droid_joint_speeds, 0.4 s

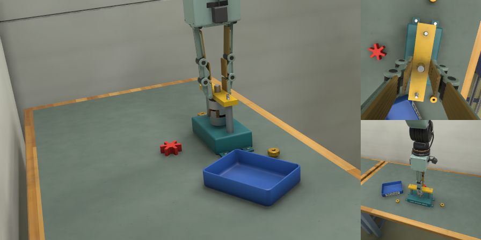R joints 5 37 105 0 38 -95, 780 -69 146, 0 0 -100, -100 0 0, 35. Torso joints 153. Camera 1197 1045 510, -25 -90 -35, -95 30 -10

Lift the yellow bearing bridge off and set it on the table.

[0.01, -0.12, -0.05, 0.00, 0.17, -0.01, 0.85, 0.000]
